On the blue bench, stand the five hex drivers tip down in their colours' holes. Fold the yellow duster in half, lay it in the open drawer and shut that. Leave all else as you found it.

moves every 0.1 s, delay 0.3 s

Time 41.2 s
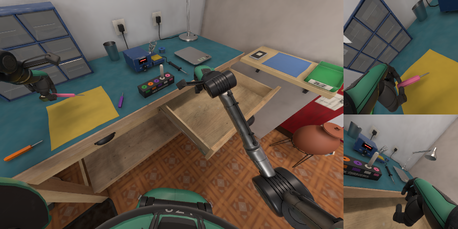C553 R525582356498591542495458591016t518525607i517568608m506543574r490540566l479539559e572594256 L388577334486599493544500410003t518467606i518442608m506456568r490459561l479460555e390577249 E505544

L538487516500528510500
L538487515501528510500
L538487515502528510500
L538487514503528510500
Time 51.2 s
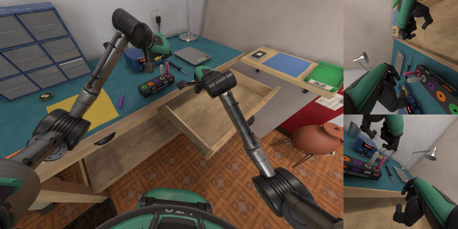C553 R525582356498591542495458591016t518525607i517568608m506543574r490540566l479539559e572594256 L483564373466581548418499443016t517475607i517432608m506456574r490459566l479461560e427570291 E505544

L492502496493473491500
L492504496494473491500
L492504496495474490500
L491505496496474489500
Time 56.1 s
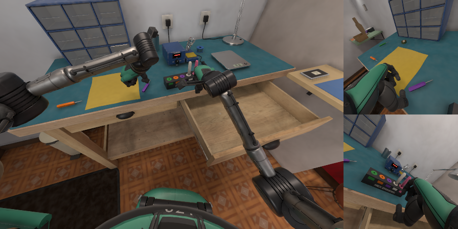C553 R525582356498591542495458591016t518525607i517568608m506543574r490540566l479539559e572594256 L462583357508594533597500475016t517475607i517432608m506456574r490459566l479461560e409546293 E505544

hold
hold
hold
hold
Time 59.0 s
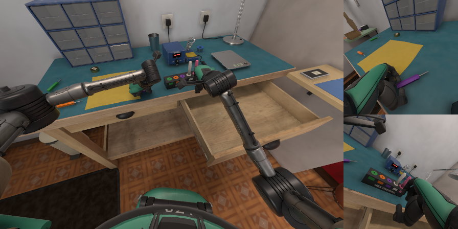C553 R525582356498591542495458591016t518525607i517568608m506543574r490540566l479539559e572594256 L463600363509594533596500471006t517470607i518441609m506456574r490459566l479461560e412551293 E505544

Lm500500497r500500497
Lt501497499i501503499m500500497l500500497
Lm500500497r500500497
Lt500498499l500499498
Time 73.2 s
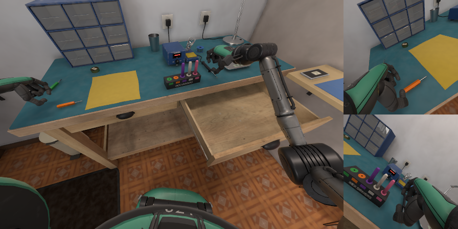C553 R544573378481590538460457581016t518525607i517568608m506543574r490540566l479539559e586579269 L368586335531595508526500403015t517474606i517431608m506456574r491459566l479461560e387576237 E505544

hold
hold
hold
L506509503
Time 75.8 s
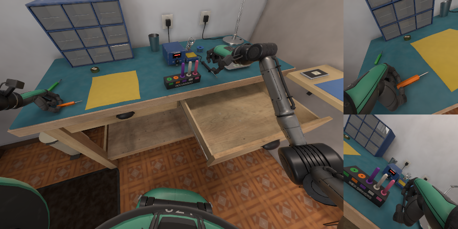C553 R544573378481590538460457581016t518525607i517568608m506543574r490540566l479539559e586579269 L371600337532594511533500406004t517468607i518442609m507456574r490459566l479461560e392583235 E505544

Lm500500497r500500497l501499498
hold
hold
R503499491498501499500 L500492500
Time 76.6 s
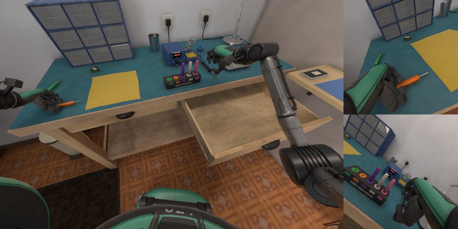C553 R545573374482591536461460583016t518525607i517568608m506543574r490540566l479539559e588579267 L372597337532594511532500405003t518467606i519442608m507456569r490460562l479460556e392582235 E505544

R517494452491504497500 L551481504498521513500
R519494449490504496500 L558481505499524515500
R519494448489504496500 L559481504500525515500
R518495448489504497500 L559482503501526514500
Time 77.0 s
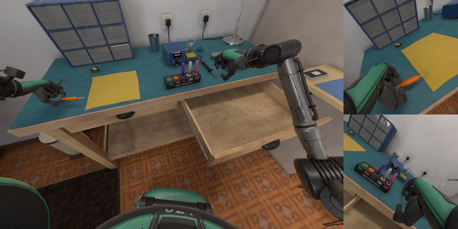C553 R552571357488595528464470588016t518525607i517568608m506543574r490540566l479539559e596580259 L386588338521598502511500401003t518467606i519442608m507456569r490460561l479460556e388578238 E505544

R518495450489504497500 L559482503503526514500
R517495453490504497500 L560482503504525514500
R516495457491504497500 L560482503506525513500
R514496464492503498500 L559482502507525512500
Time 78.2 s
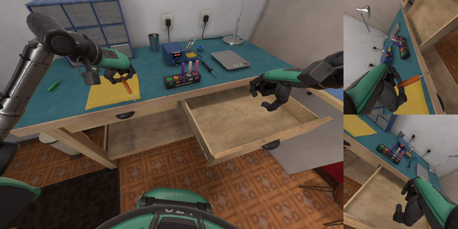C553 R568568313500600500474500597016t518525607i517568608m506543574r490540566l479539559e612575238 L462565343477589539413499451003t518467606i519442609m507456569r490460561l479460556e394566271 E505544

L555483501515525503500
L554483502515525501500
L554483502515526500500
L553484502515526499500
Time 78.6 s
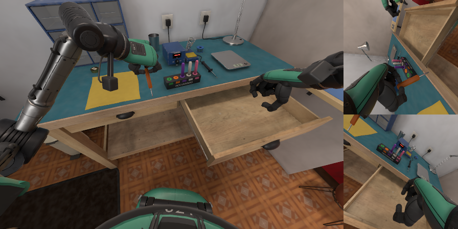C553 R568568313500600500474500597016t518525607i517568608m506543574r490540566l479539559e612575238 L483558344488579561402499481003t518467606i519442609m507456569r490460561l479460556e404566281 E505544

L553484503515526498500
L553484503515526496500
L552483504514525494500
L549484504513524493500t499499500i500504498m500500499r500499499l500500499
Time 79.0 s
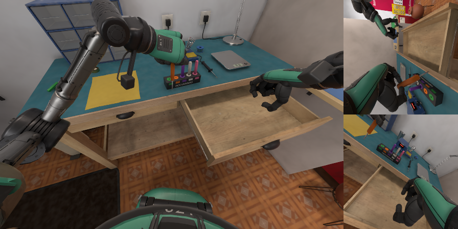C553 R568568313500600500474500597016t518525607i517568608m506543574r490540566l479539559e612575238 L507551346514564576402499519003t518467606i519442608m507456569r490460561l479460556e415566289 E505544

L545486504512522493500
L539488505510519493500
L533490504508516494500
L525492503506513495500
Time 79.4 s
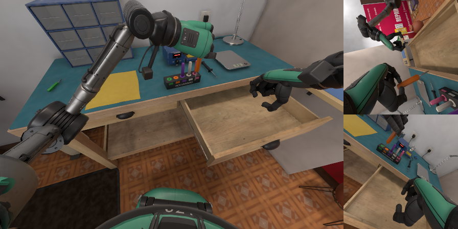C553 R568568313500600500474500597016t518525607i517568608m506543574r490540566l479539559e612575238 L529544347545546576414499551003t518467607i518443608m507456568r490459561l479460555e427565294 E505544

L519493502504510496500
L510496502
hold
L499500500500500499500
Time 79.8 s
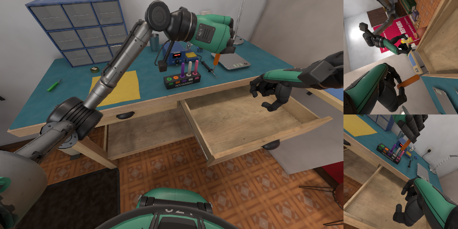C553 R568568313500600500474500597016t518525607i517568608m506543574r490540566l479539559e612575238 L542540349563535569427500568003t518467607i518443608m507456568r490459561l479460555e435564296 E505544

hold
hold
hold
B503509501
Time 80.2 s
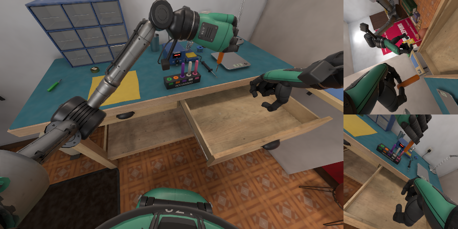C553 R568568313500600500474500597016t518525607i517568608m506543574r490540566l479539559e612575238 L543540349564535569427500568003t518467607i518443608m507456568r490459561l479460555e436565296 E505544

B509523501
B514537500
B516545500
B517546500
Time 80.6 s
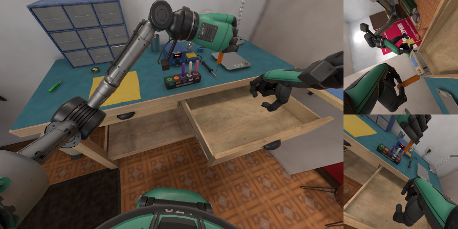C553 R568568313499600501474499597016t518525607i517568608m506543574r490540566l479539559e610575239 L542540349564535569427499568003t518467607i518443608m507456568r490459561l479460555e434565297 E505544

B515539500
B510527500
R505500498 B505513500
B507508500
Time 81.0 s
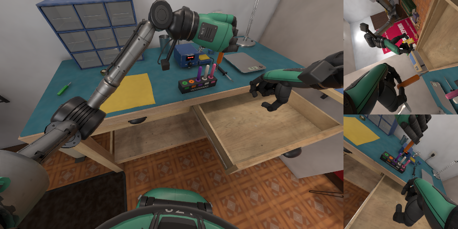C553 R568568313500600500474500597016t518525607i517568608m506543574r490540566l479539559e614575238 L543540349564535569427501568003t518467607i518443608m507456568r490459561l479460555e438565295 E505544

B515513500
B523521500
B528525501
B529525501
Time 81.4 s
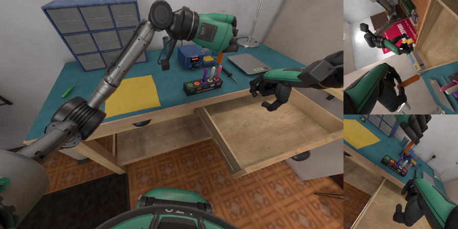C552 R568568314499600501474499597016t518525607i517568608m506543574r490540566l479539559e612575239 L542540349564535569427499568003t518467607i518443608m507456568r490459561l479460555e435565296 E505544

B525521500
B516514500
L505498495501500501500
hold
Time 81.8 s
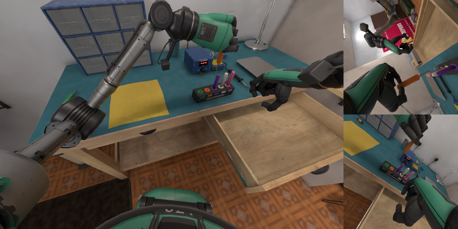C553 R568568313500600500474500597016t518525607i517568608m506543574r490540566l479539559e614575236 L543540349564535568427501568003t518467607i518443608m507456568r490459561l479460555e438565294 E505544

hold
hold
L498501502
hold
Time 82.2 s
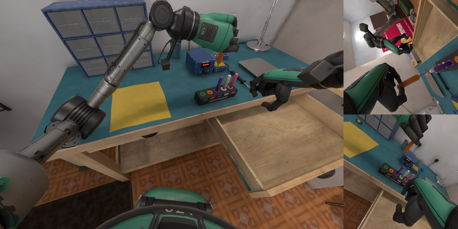C553 R568568313499600500474500597016t518525607i517568608m506543574r490540566l479539559e612575239 L543540349564535569427499568003t518467607i518443608m507456568r490459561l479460555e436565297 E505544

hold
hold
hold
hold
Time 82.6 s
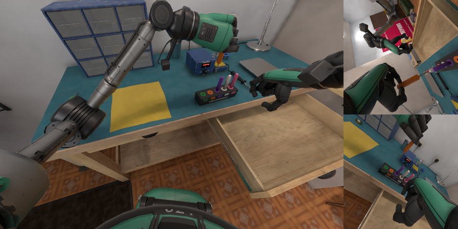C553 R568568313500600500474500597016t518525607i517568608m506543574r490540566l479539559e612575239 L543540349564535569427500568003t518467607i518443608m507456568r490459561l479460555e436565296 E505544

R499501501 L500501500
R499507506500497500500 L500508500
R499514511500493500500 L500517500
R499522517500490500500 L500526501
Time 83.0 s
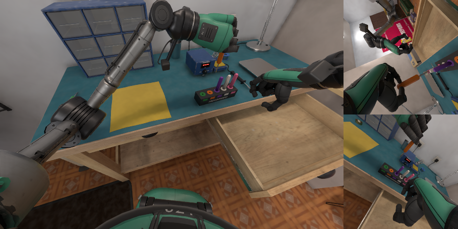C553 R568568313500600500474500597016t518525607i517568608m506543574r490540566l479539559e612575238 L543540349564535569427500568003t518467607i518443608m507456568r490459561l479460555e436565296 E505544

R498526521500488500500 L501530501
R497526521500487499500 L501529501
R497524519500489499500 L501526501
R498519515501491500500 L500521500
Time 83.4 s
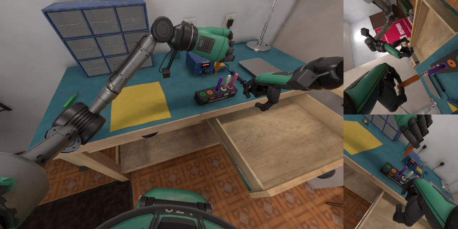C553 R567576320499600500461500592016t518525607i517568608m506543574r490540566l479539559e611577239 L543550349564535569427500568003t518467607i518443608m507456568r490459561l479460555e435570293 E505544

R499514511501493500500 L500515499
R500508506 L500507499
hold
L500500500
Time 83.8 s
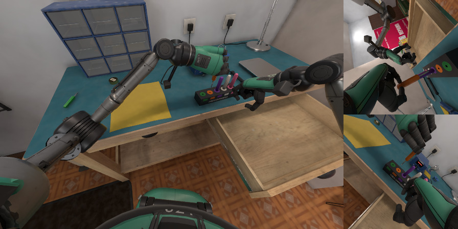C553 R566585327500600500449500586016t518525607i517568608m506543574r490540566l479539559e609578241 L543559349564535569427500568003t518467607i518443608m507456568r490459561l479460555e434574290 E505544

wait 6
R500499500 Lt499498498i500502498
hold
hold
hold
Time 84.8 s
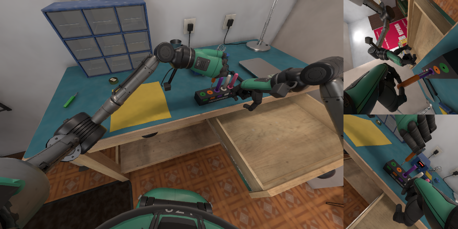C553 R566585327500600500448500585016t518525607i517568608m506543574r490540566l479539559e609578241 L543560349564535569427500568003t517467607i518443608m507456568r490459561l479460555e434574290 E505544

L501505500503500499500
L501510501505500498500
L501512501505500498500
L501510500504500499500
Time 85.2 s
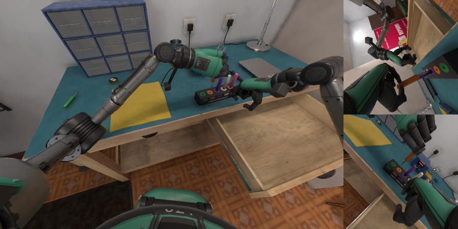C553 R566585328500600500448500585016t518525607i517568608m506543574r490540566l479539559e609578241 L543561349564534569427499568002t517467606i518442608m507456568r490459561l479460555e434575289 E505544

L501507500
L500506500
L500505500
L500504500
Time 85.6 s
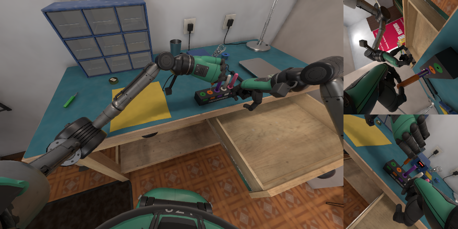C553 R566585328500600500448500585016t518525607i517568608m506543574r490540566l479539559e609578241 L544565349564529571427497568002t517467606i518442608m507456568r490459561l479460555e434578287 E505544

L500503500
L500503500
hold
hold
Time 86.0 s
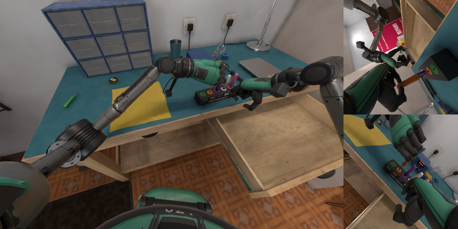C553 R566585328500600500448500585016t518525607i517568608m506543574r490540566l479539559e609578241 L544567349564529571427496568002t517467606i518442608m507456568r490459561l479460555e434579286 E505544

L500500499
hold
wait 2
L499504500500500499500
L499508500
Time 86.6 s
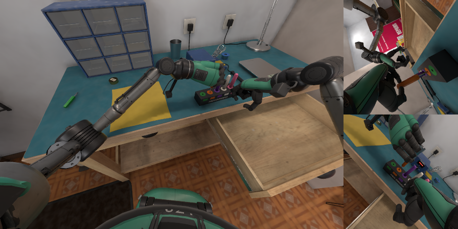C553 R566585328500600500448500585016t518525607i517568608m506543574r490540566l479539559e609578241 L544568349564529571427496568002t517467606i518442608m507456568r490459561l479460555e434579286 E505544

L500510500
L500509500501500499500
L500509500
L500509500
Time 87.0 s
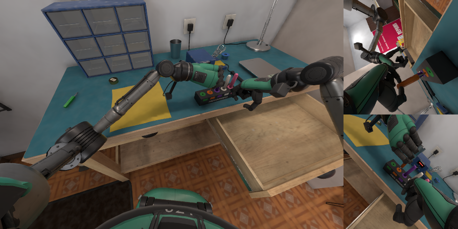C553 R566585328500600500448500585016t518525607i517568608m506543574r490540566l479539559e609578241 L544570349565528571427497568002t517467606i518442608m507456568r490459561l479460555e433580285 E505544

L500506500
Lt500499499i501503499
Lt500500499i500501500
Lt500501500i500499500
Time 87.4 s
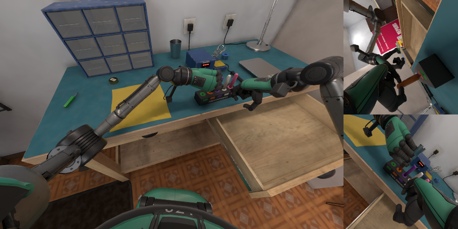C553 R566585328500600500448500585016t518525607i517568608m506543574r490540566l479539559e609578241 L544574349565527571427497568002t517467606i518442608m507456568r490459561l479460555e433582283 E505544

Lt500502500i500498500
Lt500502501i500498500
Lt500504501i499495500m500500501r500500501l500500501
Lt500505500i499493499m500500504r500500502l500501502
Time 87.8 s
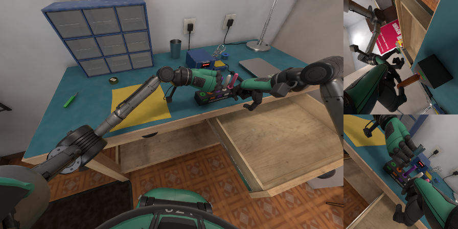C553 R566585328500600500448500585016t518525607i517568608m506543574r490540566l479539559e609578241 L544574349565527571427497568004t517468606i518441608m507456568r490459561l479460555e433582283 E505544

Lm500500505l501501503
Lt500501500r500500502l501501503
Li500499500m500500502r500500502l500500502
Lm500500501r500500502l500500502
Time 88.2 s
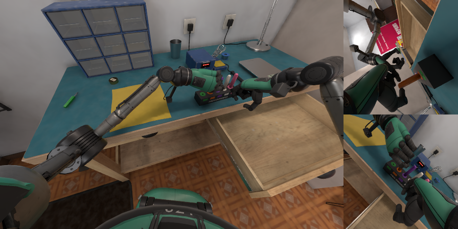C553 R566585328500600500448500585016t518525607i517568608m506543574r490540566l479539559e609578241 L544574349565527571427497568013t517473606i517434607m507456572r490459563l479461557e433582284 E505544

hold
Lm500500501r500501501
Lr500501501
hold
L500498499t500502499i500498500
L500490499
L499481499t500502500
L495475499499496500500
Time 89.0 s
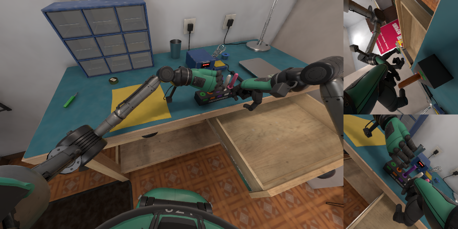C553 R566585328500600500448500585016t518525607i517568608m506543574r490540566l479539559e609578241 L544574349565527571427497568013t517473607i517433607m507456574r490460566l479461560e433582284 E505544

L489475498497492502500
L478484496494484504500
L469496494492477505500
L464502494490474505500
